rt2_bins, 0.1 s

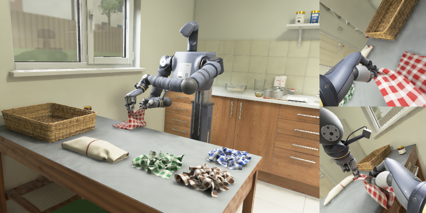R 443 -47 131, 86 43 -27, 50 -83 26, 0, tips 15 36 127, 24 47 125, 6 47 125, -10 43 56, -22 42 51. L 566 -8 132, 16 20 -97, -98 12 -14, 0, tips 15 -38 125, 25 -49 125, 7 -52 127, -10 -43 56, -22 -42 51. Base. Camera 1388 1188 463, -65 -73 -21, -75 66 4

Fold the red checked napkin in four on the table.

0 126 134 131 124 126 128 255 128 128 128 128 128 128 128 128 128 128 128 128 128 128 128 126 134 131 126 128 129 255 128 128 128 128 128 128 128 128 128 128 128 128 128 128 128 128 128 128
